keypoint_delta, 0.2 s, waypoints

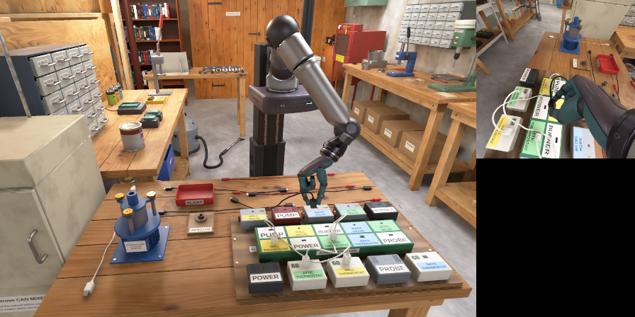R 216 491 689, 3 87 -50, -99 9 10, 5, tips 15 33 124, 15 61 126, 7 45 63, -10 43 56, -22 41 51. Base. Camera 670, -1 45 89, 100 1 0

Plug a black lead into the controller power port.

R482558491489484474498478468t501515495i502485495m500500500r500500500l501499500
